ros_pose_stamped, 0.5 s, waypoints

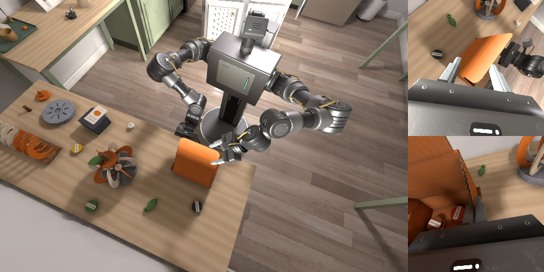R 630 -45 121, 89 13 -43, 15 -99 1, 2. L 617 129 303, 32 -55 -77, -82 -57 6, 63. Base. Camera 879 199 1017, -40 -18 -90, -51 86 5
right_pose: {position: {x: 0.6299, y: -0.0452, z: 0.1209}, orientation: {x: -0.842, y: -0.068, z: -0.533, w: 0.037}}
right_gripper: {position: 0.0020}
left_pose: {position: {x: 0.6168, y: 0.1291, z: 0.3034}, orientation: {x: 0.838, y: -0.427, z: 0.287, w: 0.183}}
left_gripper: {position: 0.0633}
base: {forward: 0.0000, left: 0.0000, turn_left: 0.000}

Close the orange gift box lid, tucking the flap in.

right_pose: {position: {x: 0.6303, y: -0.0452, z: 0.1180}, orientation: {x: -0.846, y: -0.069, z: -0.527, w: 0.038}}
right_gripper: {position: 0.0001}
left_pose: {position: {x: 0.6647, y: 0.0900, z: 0.2643}, orientation: {x: 0.735, y: -0.617, z: 0.183, w: 0.213}}
